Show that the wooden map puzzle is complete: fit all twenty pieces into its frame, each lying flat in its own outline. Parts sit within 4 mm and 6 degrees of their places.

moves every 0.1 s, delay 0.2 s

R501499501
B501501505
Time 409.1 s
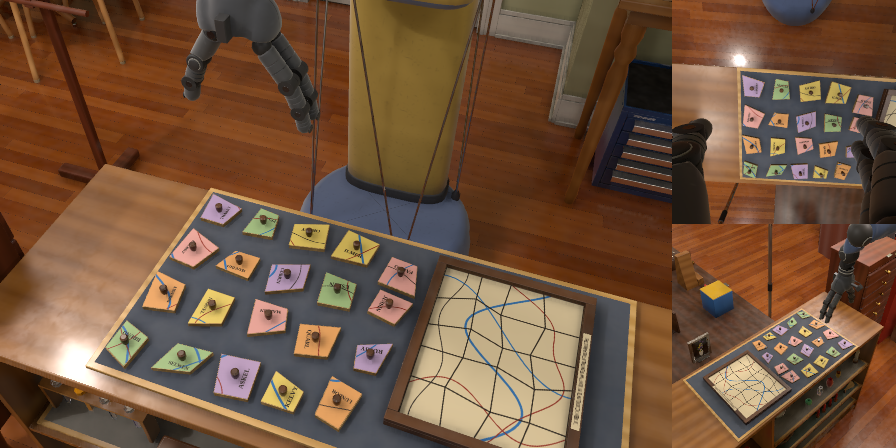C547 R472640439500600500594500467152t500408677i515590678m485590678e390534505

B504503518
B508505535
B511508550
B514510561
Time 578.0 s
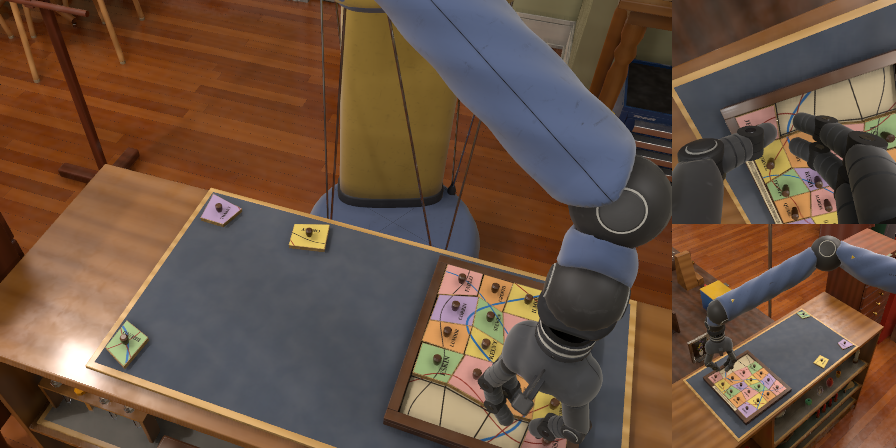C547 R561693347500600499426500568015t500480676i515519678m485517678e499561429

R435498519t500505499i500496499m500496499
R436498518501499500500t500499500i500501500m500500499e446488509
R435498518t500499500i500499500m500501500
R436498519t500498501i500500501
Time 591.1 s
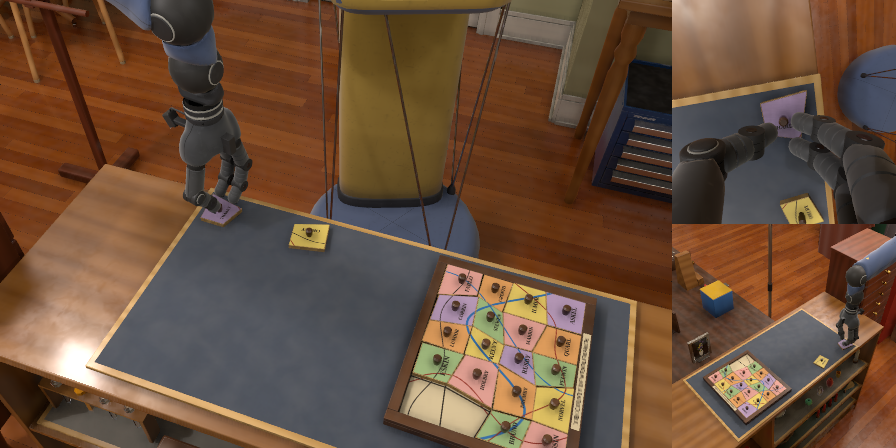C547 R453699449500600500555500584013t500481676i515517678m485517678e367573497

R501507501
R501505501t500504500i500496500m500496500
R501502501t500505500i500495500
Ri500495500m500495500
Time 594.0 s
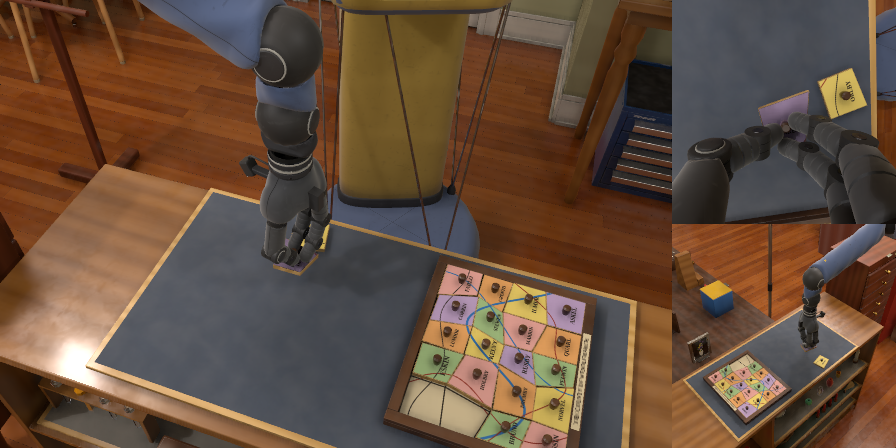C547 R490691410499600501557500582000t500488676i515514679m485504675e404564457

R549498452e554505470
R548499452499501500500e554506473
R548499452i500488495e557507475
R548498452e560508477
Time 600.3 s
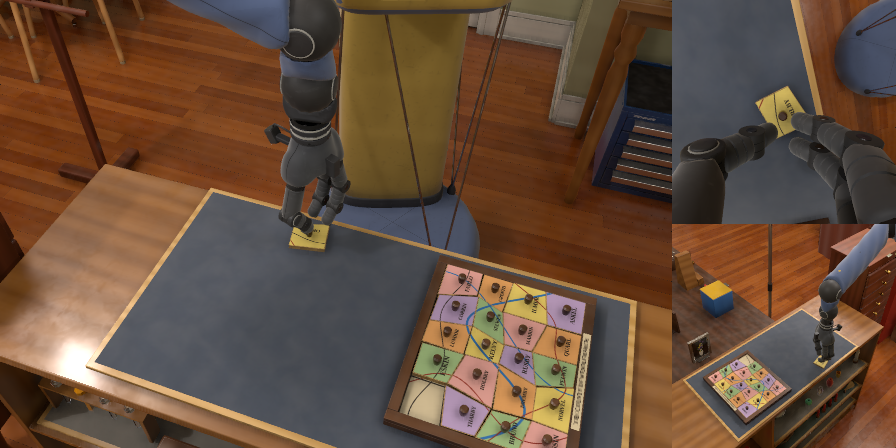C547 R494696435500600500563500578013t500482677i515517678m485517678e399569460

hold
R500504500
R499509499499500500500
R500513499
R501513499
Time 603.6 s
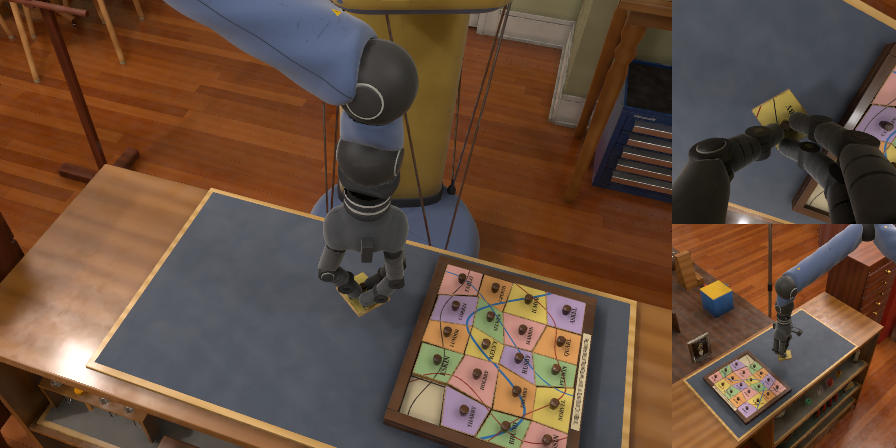C547 R515691392500600501600500495000t500489676i515514679m485505676e426566443

R529499446498532500500e553502481
R528500448498532501500e551510483
R524504457498533501500e543521486
R518508467499531500500e533523490
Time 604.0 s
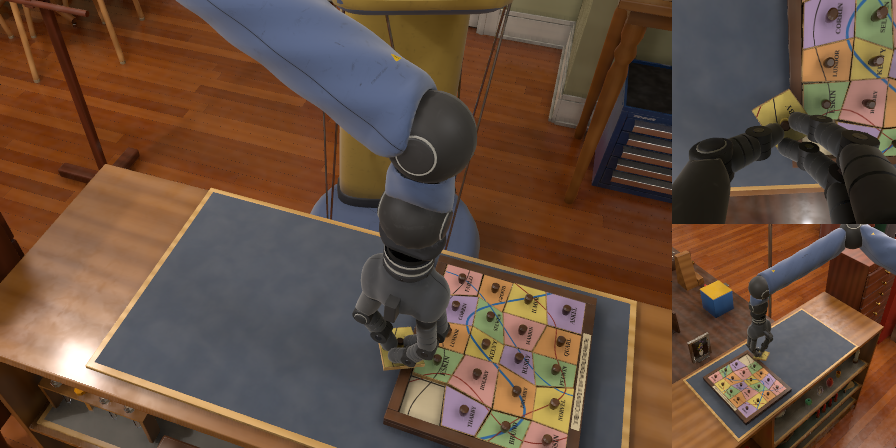C547 R526691368500600501587501450000t500489676i515514679m485504675e446567434

R509511482499525500500
R503510495498517500500
R500506501498509500500
R500502502
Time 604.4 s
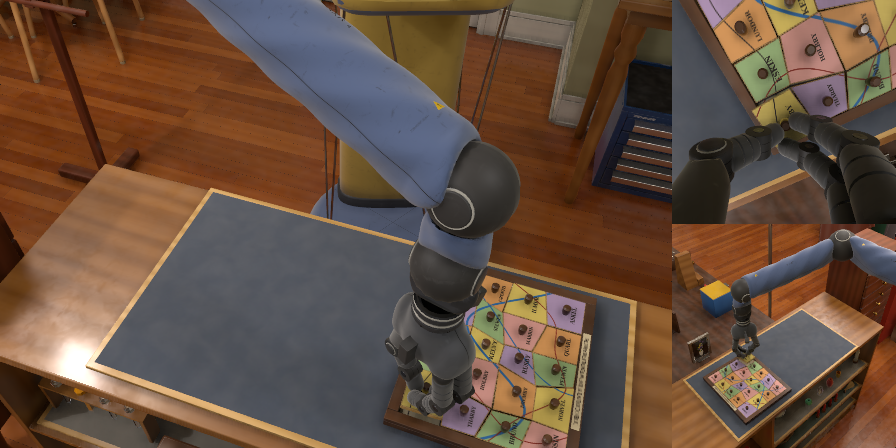C547 R532695356500600501560501420000t500489676i515514679m485504675e460574430

hold
hold
R501500502500497500500
R501501503500495500500
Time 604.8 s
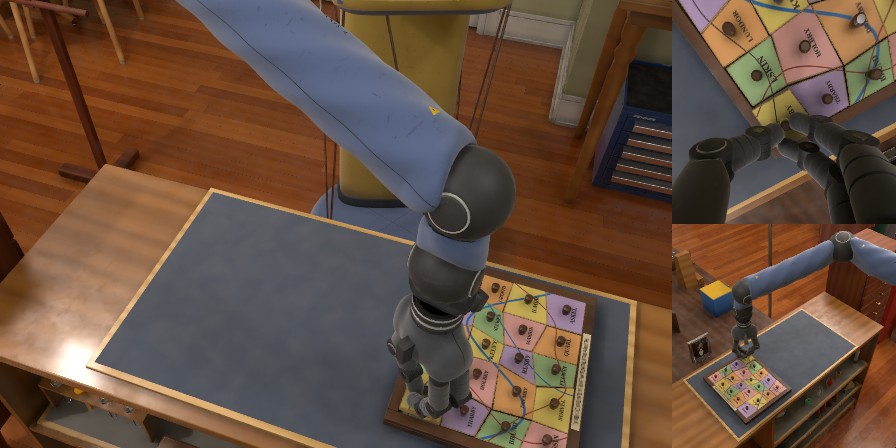C547 R532696357500600500556500417000t500489676i515514679m485504675e459576430

R501501503
R501501502
R501503501i500488495
R501505501
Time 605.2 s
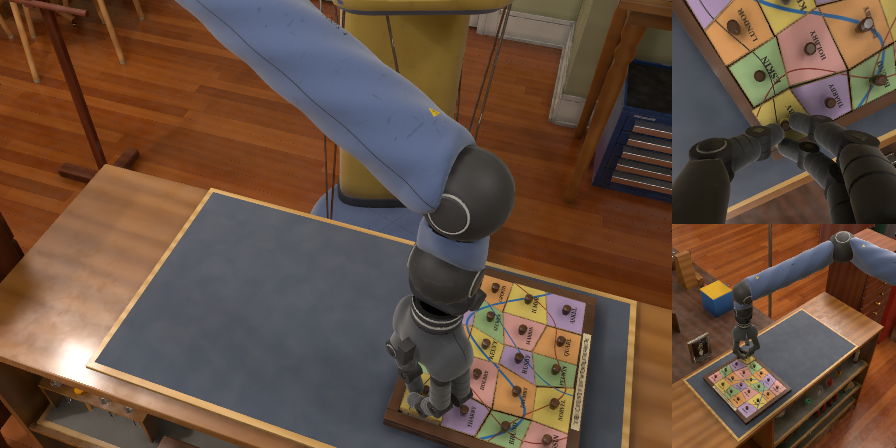C547 R532697357500600500560500420000t500489676i515514679m485504675e459576430

R501505501
R501504501
R501502501
Rt500506498i500490497
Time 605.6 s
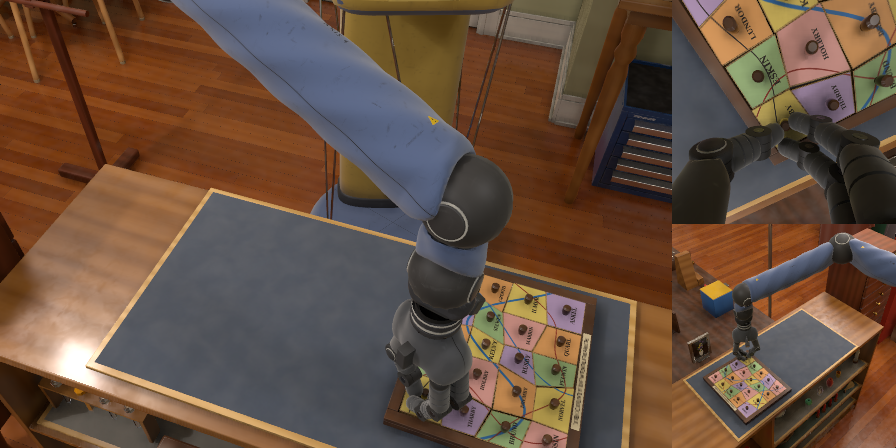C547 R532700357500600500560500420000t500489676i515514678m485504675e459578430

Rt500507497i500489496
Rt500508497
R501499501
hold
hold
hold
R501498501
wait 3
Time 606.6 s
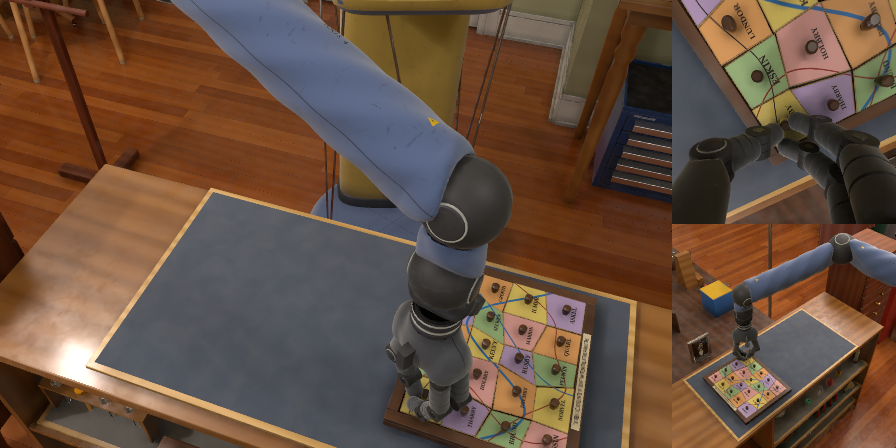C547 R532700357500600500560500420000t500488676i515514678m485504675e460578430

Rt500507497
Rt500503499i500494498
Rt500499500i500501500
Rt500498500i500502500m500502500
Rt500497500i500503500m500504500
Rt500496500i500504500m500505501
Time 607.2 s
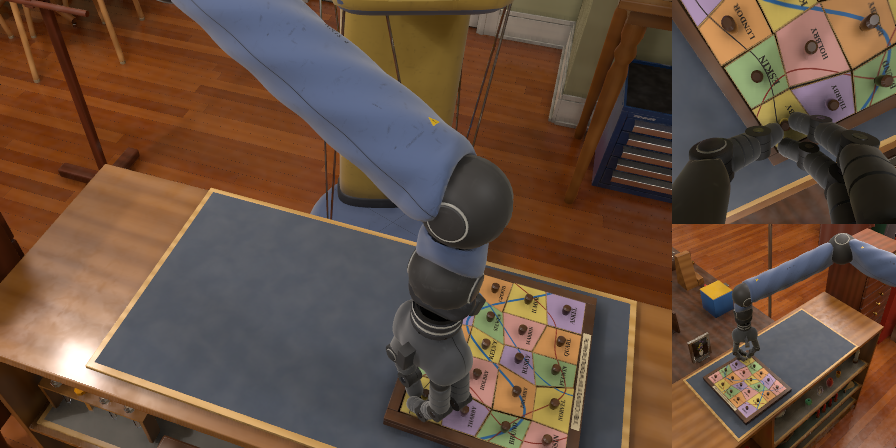C547 R532700357500600500560500420000t500488677i515514679m485504675e460578430

Rt500493500i500506500m500510502
Ri500503500m500510502
Rm500509502
Rm500506501
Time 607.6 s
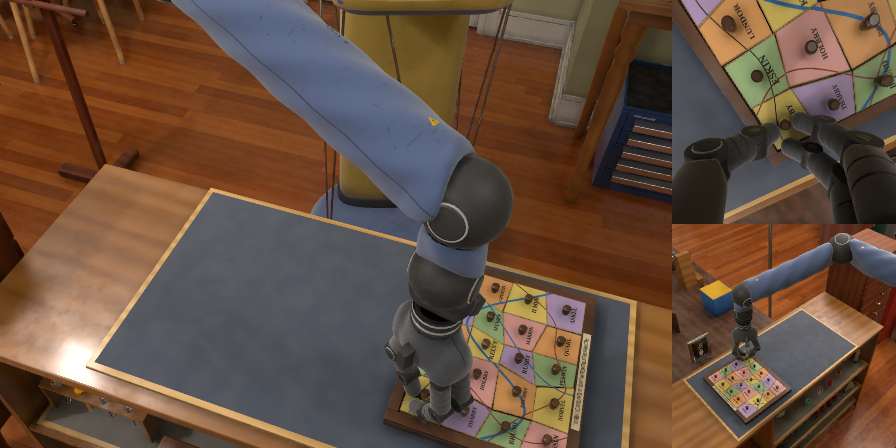C547 R532700357500600500560500420008t500483677i515518679m485509676e460578430

hold
R501497501
R500493501
R500484501e503490500
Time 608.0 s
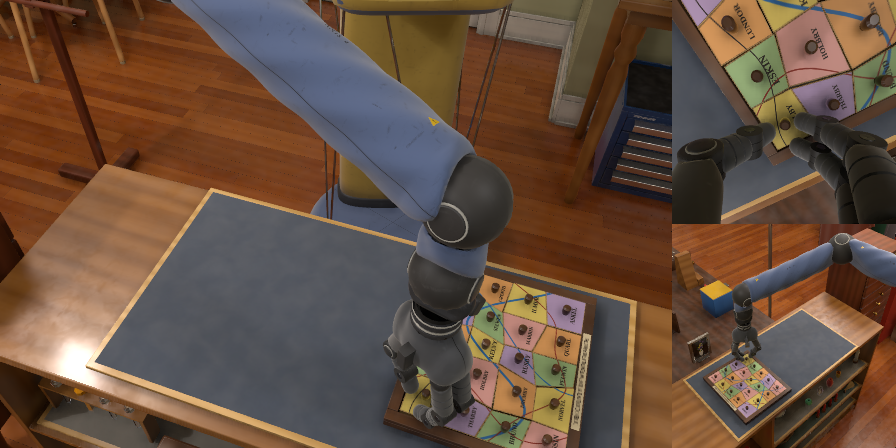C547 R532699357500600500560500420017t500479677i515520679m485518678e460578430

R501475501i500500499m500501500e504477501
R502465501t500491500i500508499m500510500e504471502
R501457502t500483500i500517500m500518501e502471503
R500452501t500476500i500523500m500523500e505465504
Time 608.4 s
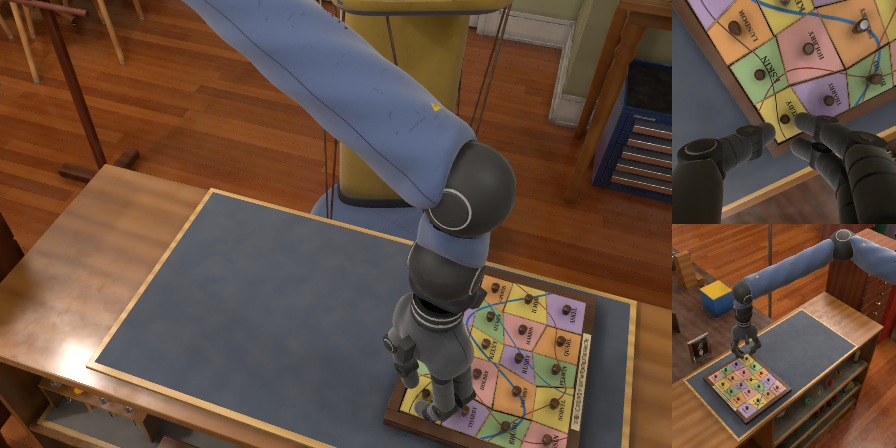C547 R532694357500600500560500420018t500479677i515520679m485519678e459573430

R501451501t500476500i500524500m500524500e507462505
R501455501e506469505
R501463502
R501473501i500504500
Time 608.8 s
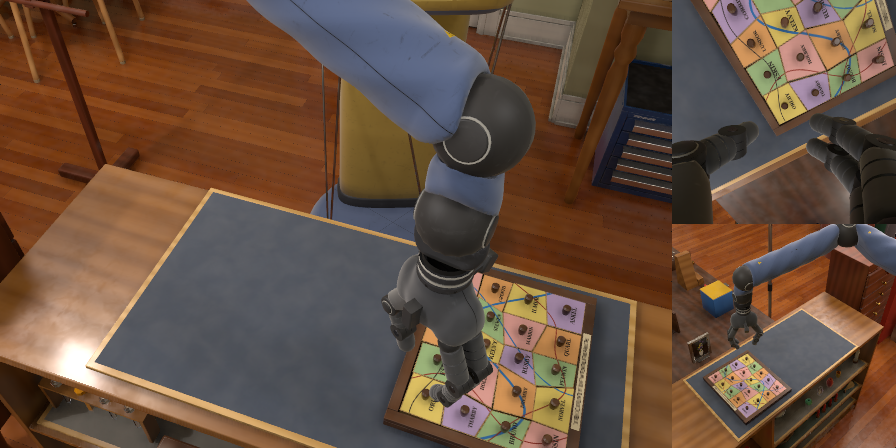C547 R532676357500600500560500420062t500457677i515541678m485541678e460557432

R502481500e507487502
R501489501e508490501
hold
hold
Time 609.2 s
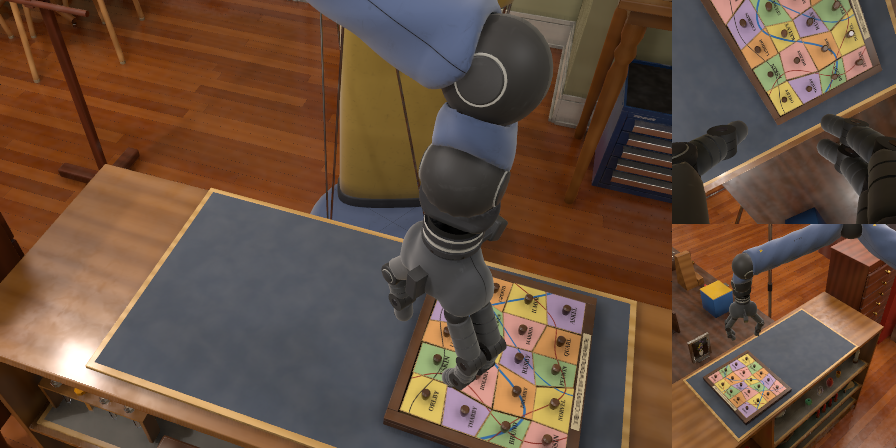C547 R532664357500600500560500420079t500448677i515550678m485550678e460549434

hold
hold
hold
hold
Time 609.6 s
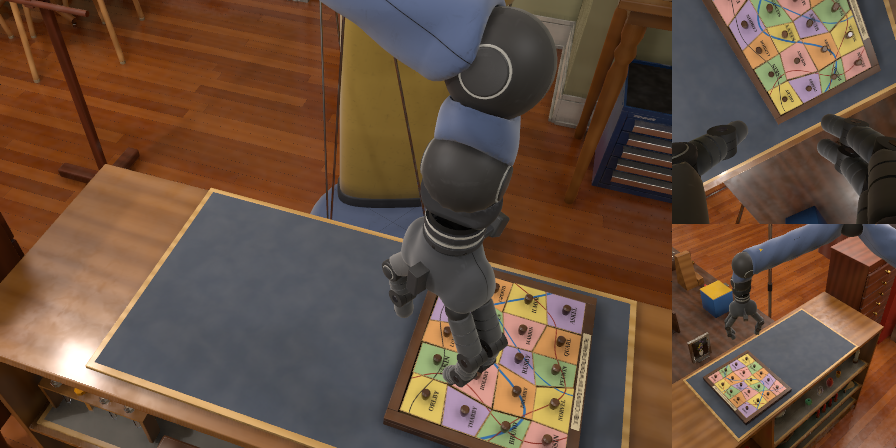C547 R532663357500600500560500420079t500448677i515550678m485550678e461547435

hold
hold
hold
hold
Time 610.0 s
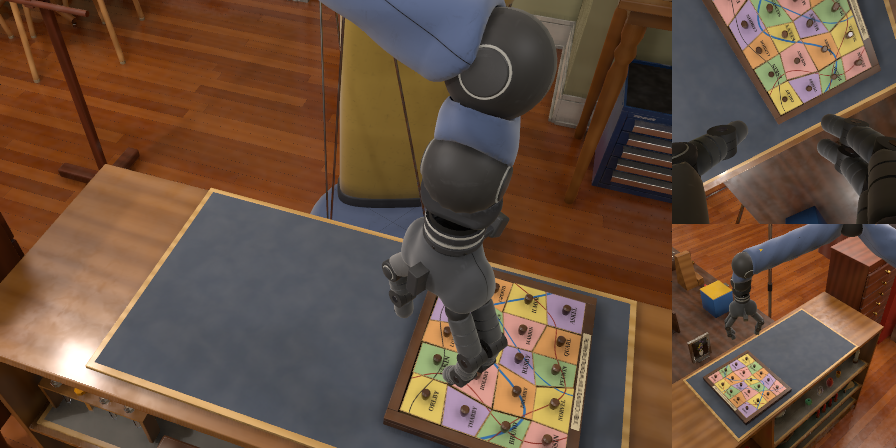C547 R532663357500600500560500420079t500448677i515550678m485550678e461547435

hold
hold
hold
hold
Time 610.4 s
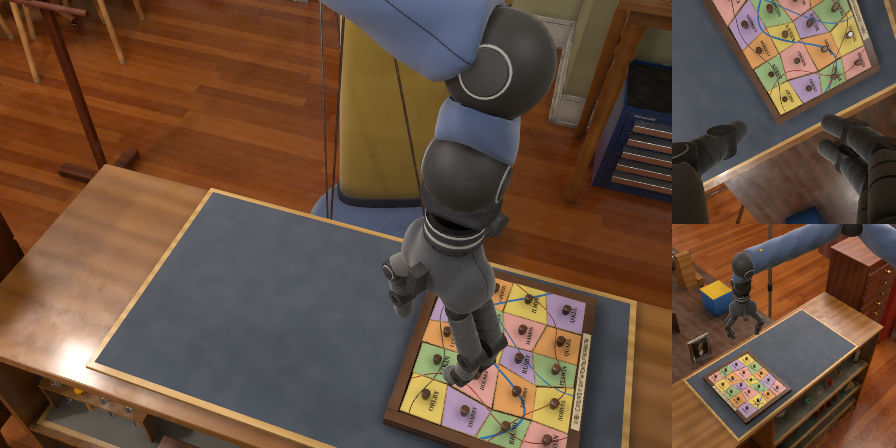C547 R532663357500600500560500420079t500448677i515550678m485550678e461547435

done
